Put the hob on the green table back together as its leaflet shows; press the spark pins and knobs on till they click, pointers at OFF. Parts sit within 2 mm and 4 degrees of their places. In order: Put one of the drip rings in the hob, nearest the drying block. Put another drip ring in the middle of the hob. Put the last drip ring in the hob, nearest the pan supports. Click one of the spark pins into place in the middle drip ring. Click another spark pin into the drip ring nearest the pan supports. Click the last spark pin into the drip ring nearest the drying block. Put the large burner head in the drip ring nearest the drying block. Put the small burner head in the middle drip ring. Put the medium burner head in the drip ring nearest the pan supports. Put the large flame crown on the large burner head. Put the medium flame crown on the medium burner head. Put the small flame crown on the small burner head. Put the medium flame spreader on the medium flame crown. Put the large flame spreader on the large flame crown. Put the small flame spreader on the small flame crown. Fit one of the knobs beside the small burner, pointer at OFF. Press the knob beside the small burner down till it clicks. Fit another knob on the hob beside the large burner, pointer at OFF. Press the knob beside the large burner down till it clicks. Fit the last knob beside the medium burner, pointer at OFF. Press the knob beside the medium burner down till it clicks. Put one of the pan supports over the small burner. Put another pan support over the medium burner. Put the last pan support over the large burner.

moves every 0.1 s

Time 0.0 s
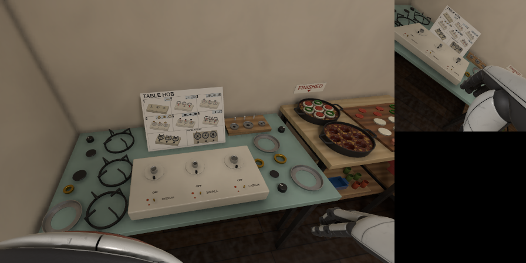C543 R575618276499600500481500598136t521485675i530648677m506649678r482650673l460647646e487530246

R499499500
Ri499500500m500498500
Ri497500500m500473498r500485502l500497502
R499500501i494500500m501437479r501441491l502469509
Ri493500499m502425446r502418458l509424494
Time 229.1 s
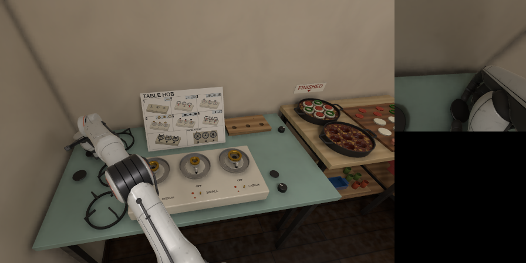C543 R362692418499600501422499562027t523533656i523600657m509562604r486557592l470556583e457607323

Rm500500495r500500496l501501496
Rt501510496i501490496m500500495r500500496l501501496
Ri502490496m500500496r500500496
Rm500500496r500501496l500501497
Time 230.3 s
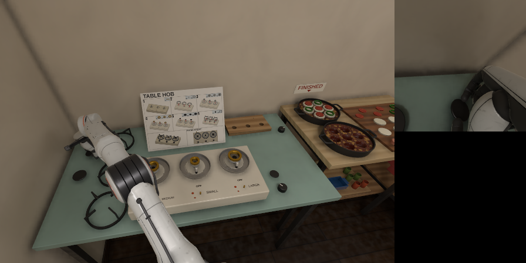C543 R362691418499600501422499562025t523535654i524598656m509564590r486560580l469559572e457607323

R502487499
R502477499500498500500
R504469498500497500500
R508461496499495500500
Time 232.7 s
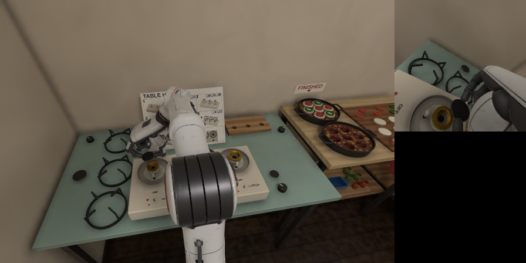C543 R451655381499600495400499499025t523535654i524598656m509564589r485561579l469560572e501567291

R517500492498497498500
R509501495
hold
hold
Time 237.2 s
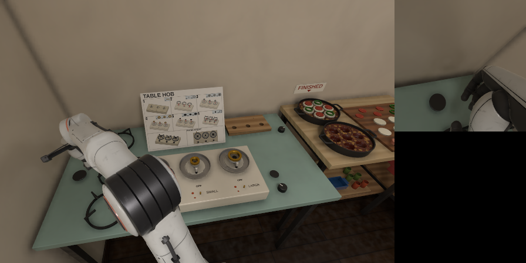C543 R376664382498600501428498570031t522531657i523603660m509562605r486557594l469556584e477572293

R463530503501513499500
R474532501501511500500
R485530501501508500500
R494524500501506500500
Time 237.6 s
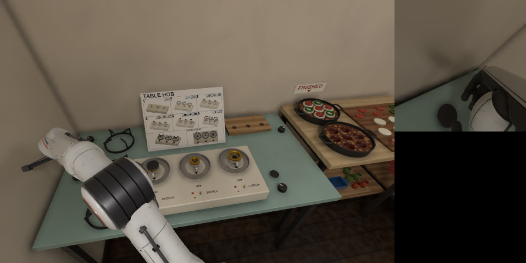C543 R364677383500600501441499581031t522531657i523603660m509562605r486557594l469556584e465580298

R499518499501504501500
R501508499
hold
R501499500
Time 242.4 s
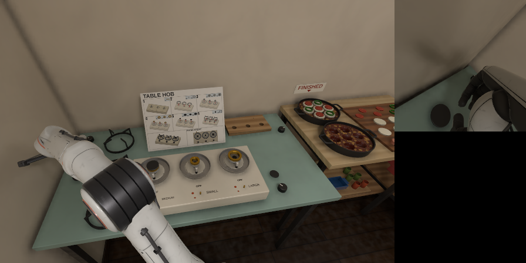C543 R367672385499600502450498587006t524545654i526583657m509562605r486557594l470555584e466579296

R503495498t500493500i498512500
R506492495t499487502i498517500
R511492489500499500500t498487503i498513503
R516496482
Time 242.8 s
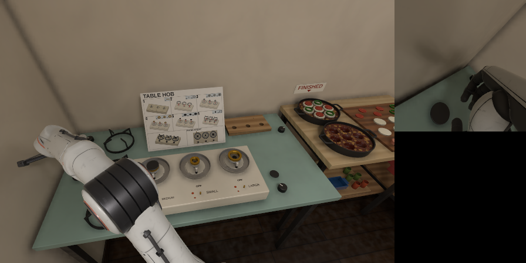C543 R369670383499600502449498586027t523533657i523600658m509562605r486557594l470555584e469576294

R514500480500498500500t499497501
R508504483500497500500
R494510497499497500500
R481514512499498500500
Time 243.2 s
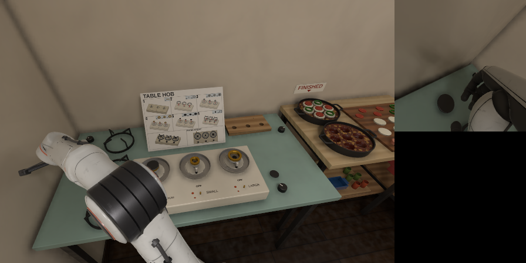C543 R371672377499600502446498584031t522530658i523602660m509562605r486557594l470555584e472574291

R478518517500498500500
R484518514500498500500
R491516509
R496513504
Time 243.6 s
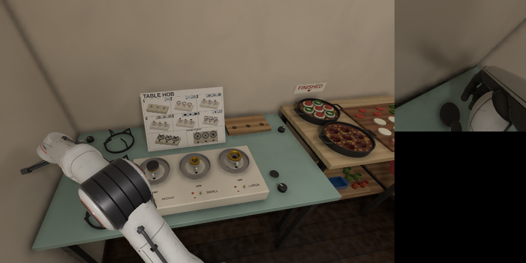C543 R364680383500600501444499583031t522530658i523602660m509562605r486557594l470555584e464581298

R499507501
hold
hold
hold
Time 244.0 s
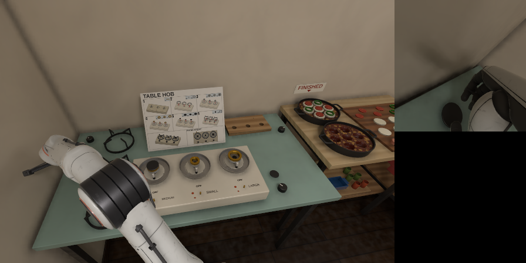C543 R363682383499600501444499583031t522530658i523602660m509562605r486557594l470555584e463582298

R501505499500499500500
R501512499
R501516500
R501514500
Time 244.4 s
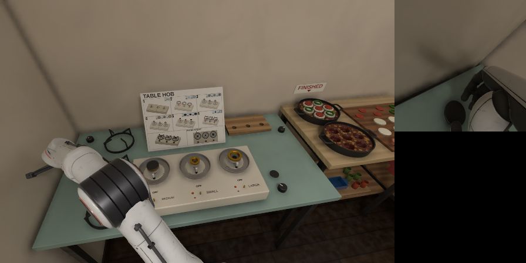C543 R363687383499600501443499582031t522530658i523602660m509562605r486557594l470555584e462583299

R502512499
R501509499
R501504499
hold
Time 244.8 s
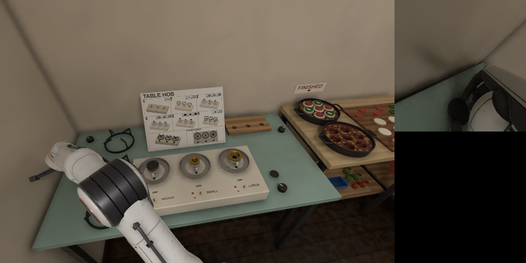C543 R363690383499600501444498583031t522530658i523603659m509562605r486557594l470555584e461584300

hold
Rt501504498i500497499m500500499r500500499
R501502499500500500500t501506498i501496499m500500496r500500497l500501497
R501501499m500499495r500500496l501500496
Rt500505499m500500495r500500496l501501496
Rt500504499m500500496r500501496l501501497
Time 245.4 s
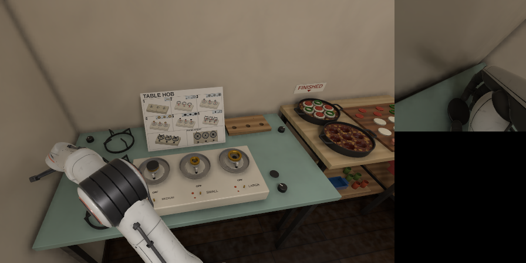C543 R363690383499600501444498583030t523531656i523603659m509562600r486557590l470556581e461584300

R501500499m500501497r500501497
hold
R501499499m500500499r500501498l500500499
hold
R501498499
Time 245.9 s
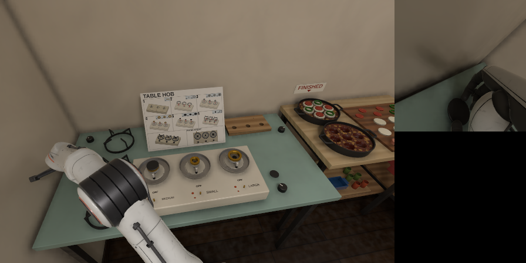C543 R363690383499600501444498583030t522531656i523603659m509562597r486559586l470557578e461584300

hold
hold
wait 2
Ri500495499m500500499r500500499l501501499
R500499499t501505499m500500498r500501498l500501498
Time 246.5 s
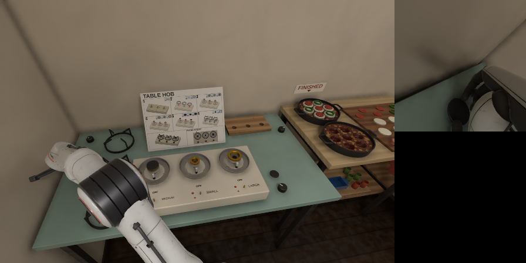C543 R363690383499600501444498583029t522531656i523602659m509562596r486559585l470557577e461583300

Ri500494498m500501497r499501497l500501498
hold
R501499499t501507498i501493498m500501497r500501497l501501498
Rm500500496l500501497
R501498499m500500497r500501497
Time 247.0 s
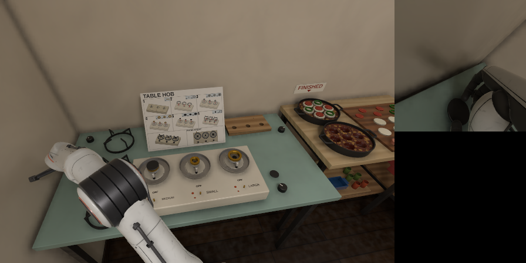C543 R363690383499600501444498583030t523531656i523602659m509564592r486560581l469559574e461584300

R501492499
R501484499
R501474500
R503467500500502500500
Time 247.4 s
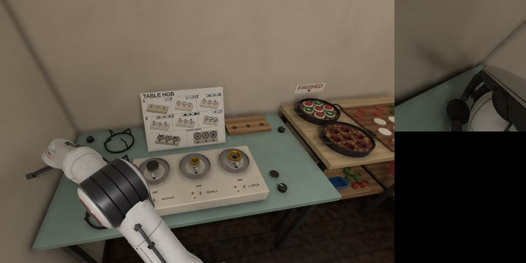C543 R363684383499600501444498583030t523531656i523602659m509563590r486560580l469559573e463582299

R510460503500506500500t500507498m500501499r500501499
R518456507500509500500
R531460512500511500500
R542469514499512500500
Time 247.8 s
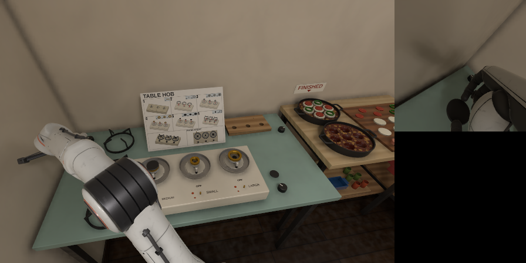C543 R370668386499600502454498589030t523531656i523602659m509564589r486561579l469559573e469577295

R549477514499513500500
R553482513500514500500
R554487512500515500500
R555490510499515500500
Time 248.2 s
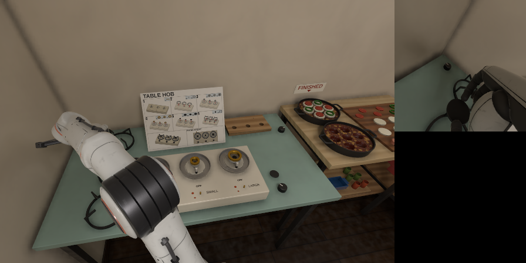C543 R392660392497600501473498596030t523531656i523602659m509564589r486561579l469559573e479571290

R556492509499515499500
R557493508500516499500
R556494506500516499500
R556495505500517499500
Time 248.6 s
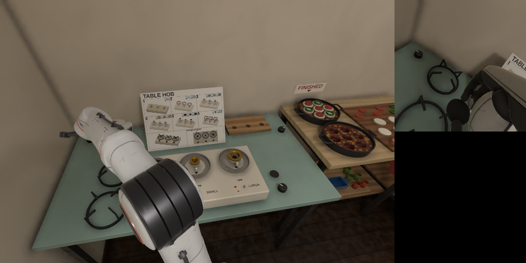C543 R415657396497600501496499600030t523531656i523602659m509564589r486561579l469559573e488567285

R558496504500517500500
R558496504500517500500
R557497503500517499500
R557498501499518499500
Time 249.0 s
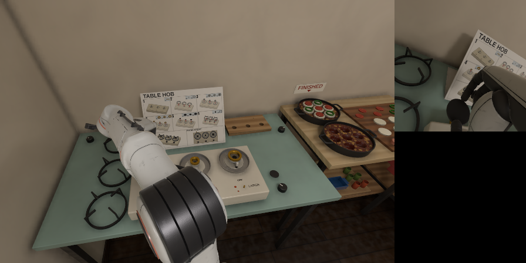C543 R440656398496600502521499598030t523531656i523602659m509564589r486561579l469559573e496565280

R558498500499518499500
R557497500500517499500t499507499
R557498499500517499500
R557499498500517499500
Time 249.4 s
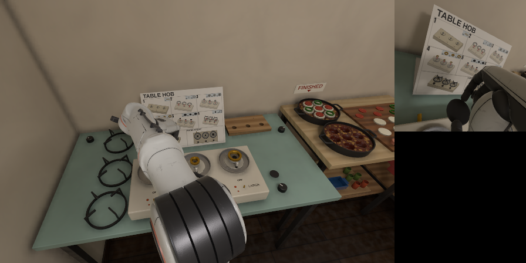C543 R464655398495600503546500589030t523532657i523602659m509564589r486561579l469559573e501563275

R558499497500517499500
R556499496500517499500
R556499495500517499500
R556499494500516499500
